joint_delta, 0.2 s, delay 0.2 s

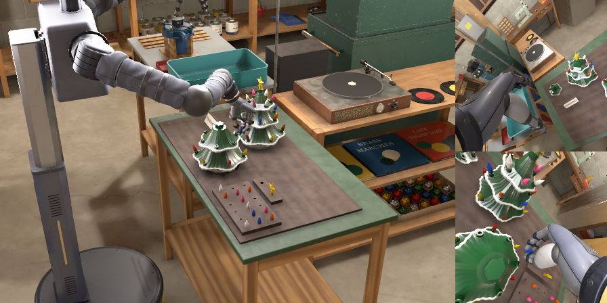R joints 68 34 -89 92 43 -70 56, 576 -145 972, -15 -17 -97, 98 12 -17, 4, tips 15 36 124, 23 55 125, 6 55 125, -10 42 57, -21 42 52. L joints 83 54 -52 115 68 -100 51, 520 241 1308, 0 0 -100, -100 0 0, 96, tips 15 12 123, 21 -106 124, 4 -106 125, -13 -107 122, -28 -104 102. Torso joints 853. Base. Camera -143 -1928 2037, 30 80 -52, 94 -35 -1

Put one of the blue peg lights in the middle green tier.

R539371490465539433452496t500507498i499496499m500496498r500500501l500500500 L500500500500500500500500 B500500500
